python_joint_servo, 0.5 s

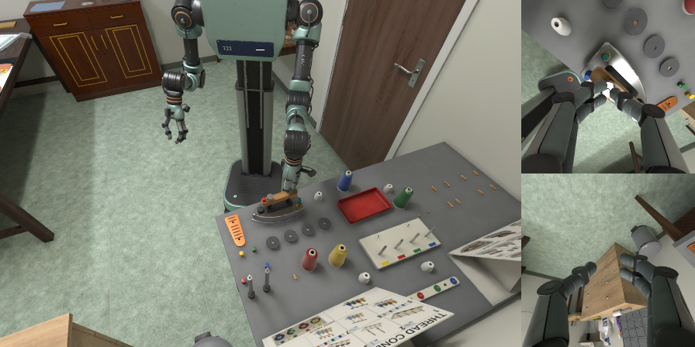R joints -15 8 138 0 -100 -64, 390 -278 188, 39 -11 -91, 36 93 5, 32, tips 0 -25 145, 12 24 147, -12 24 147. L joints 30 -2 79 -1 -109 160, 568 227 150, 0 0 -100, 94 -35 0, 3, tips 0 10 146, 12 -9 147, -12 -10 147. Torso joints 824. Base. Camera 1185 195 942, -64 -8 -76, -12 99 0
right.servo_j([-0.266, 0.145, 2.410, 0.007, -1.743, -1.118])
right.gripper.move(0.032)
right.move_thumb(0.000, -0.025, 0.145)
right.move_index(0.012, 0.024, 0.147)
right.move_middle(-0.012, 0.024, 0.147)
left.servo_j([0.528, -0.026, 1.373, -0.024, -1.899, 2.790])
left.gripper.move(0.003)
left.move_thumb(0.000, 0.010, 0.146)
left.move_index(0.012, -0.009, 0.147)
left.move_middle(-0.012, -0.010, 0.147)
torso.move(0.824)
base.move(0.000, 0.000, 0.000)

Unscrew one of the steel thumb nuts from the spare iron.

right.move_thumb(0.000, -0.026, 0.145)
left.servo_j([0.535, -0.027, 1.393, -0.025, -1.926, 2.787])
left.move_thumb(0.000, 0.011, 0.146)
